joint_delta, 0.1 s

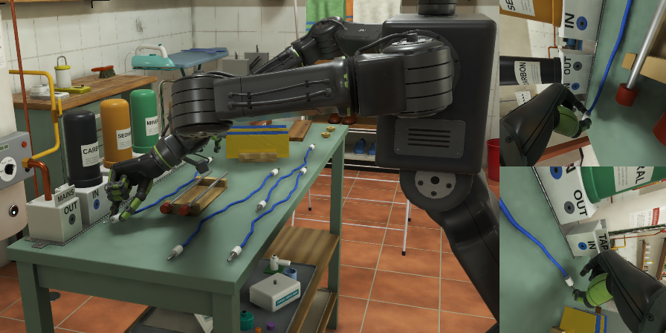R joints 94 45 -123 80 40 -52 50, 622 -397 46, 6 -56 -82, 99 10 0, 18, tips 15 23 124, 15 70 126, 6 44 74, -10 40 66, -21 39 60. L joints 83 11 -110 75 33 -80 54, 615 109 40, 16 65 -74, -97 24 0, 4, tips 15 -33 124, 16 -57 126, 6 -45 63, -10 -43 56, -22 -42 51. Torso joints 436. Base. Camera 12 1056 474, 30 -91 -29, -95 -31 -1

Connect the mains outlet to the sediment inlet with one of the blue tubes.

R491494502492497497509498t500503500i500497500m500500500r500500500l500500500 L500500500499500500500496t501491497i502510496m500500500r500500500l500500500 B500500500
